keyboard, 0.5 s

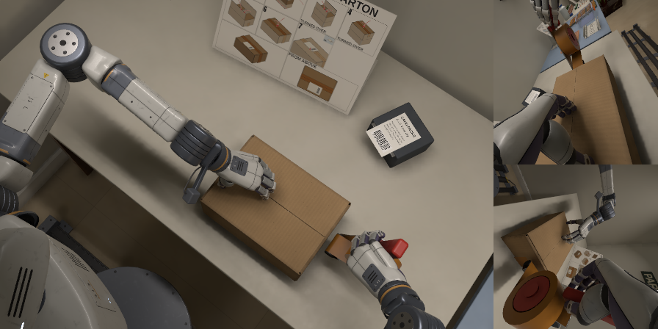R 251 1058 190, 36 76 54, -81 -3 58, 16, tips 16 27 124, 23 59 126, 4 57 125, -13 55 122, -28 54 109. L -2 1189 355, 1 100 0, -97 1 22, 87, tips 15 4 124, 21 -97 125, 4 -98 125, -13 -98 121, -28 -98 105. Base. Camera 1317, 0 94 33, 100 0 0

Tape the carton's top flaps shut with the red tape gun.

R> a35 f8 w29 i1 j3 x15 middle 0 1 0 ring 0 -1 -1 little 1 -3 -1 L> x15 middle -1 1 0
